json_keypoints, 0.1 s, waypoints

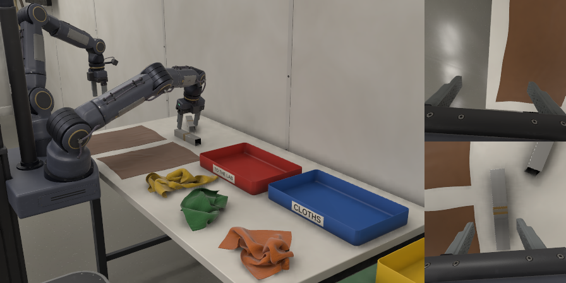R 635 50 881, -1 30 -95, 100 2 0, 70. L 397 414 966, 0 0 -100, 0 -100 0, 110. Base. Camera -380 -1702 1504, 51 79 -33, 84 -55 -2
{"right": {"points": [635.4, 14.1, 995.8, 589.6, 48.7, 881.2, 679.6, 50.8, 881.1]}, "left": {"points": [397.6, 414.4, 1085.7, 397.4, 349.1, 965.8, 397.4, 479.1, 965.5]}, "base": [0.0, 0.0, 0.000]}

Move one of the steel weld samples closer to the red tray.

{"right": {"points": [634.6, 13.7, 995.9, 589.0, 48.7, 881.4, 679.0, 50.0, 881.3]}, "left": {"points": [397.3, 414.2, 1085.8, 397.2, 349.0, 965.9, 397.2, 479.0, 965.8]}, "base": [-0.5, 0.0, 0.000]}
